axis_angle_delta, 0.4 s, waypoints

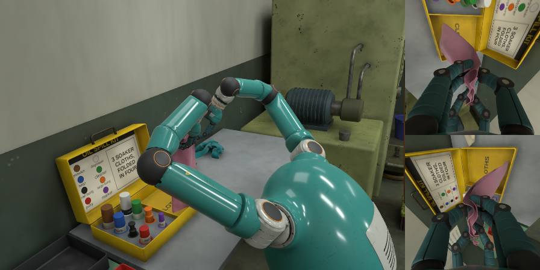R 473 -51 1189, 55 26 -80, -82 0 -57, 0, tips 0 -6 145, 12 4 147, -12 3 147. L 476 40 1191, 56 -22 -80, 82 0 57, 0, tips 0 7 145, 12 -6 148, -12 -5 147. Base. Camera -185 901 1643, 51 -78 -37, -85 -53 -6

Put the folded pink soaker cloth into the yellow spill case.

right position: 0.8 0.0 -2.8; rotation: 0.12 0.98 -0.14 2.2; thumb: 0.0 3.2 -2.2; index: 0.0 -2.6 -1.5; middle: 0.0 -2.8 -1.7
left position: 0.8 0.1 -2.8; rotation: 0.39 0.88 0.26 2.0; gripper: 0.1; thumb: 0.0 -3.2 -2.1; index: 0.0 2.9 -1.8; middle: 0.0 2.7 -1.6
base: 0.0 0.0 0.0
